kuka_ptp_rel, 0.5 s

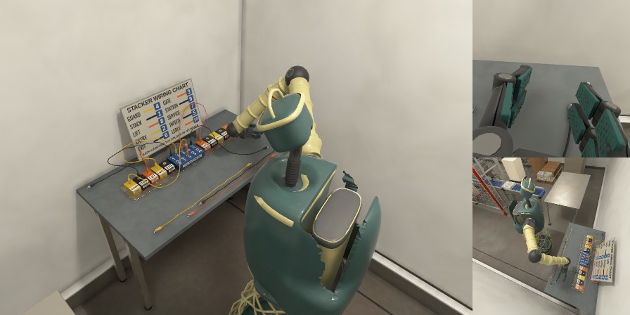R joints 132 52 6 106 -117 -87 -18, 601 -724 985, -14 -87 -48, -94 27 -20, 60. Torso joints 723. Base. Camera -263 829 2212, 42 -65 -63, -83 -55 1

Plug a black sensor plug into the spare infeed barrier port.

PTP_REL {A1 -4.48, A2 -1.34, A3 -5.15, A4 0.18, A5 -5.07, A6 0.40, A7 -5.34}
SET_torso({t1 1.4})
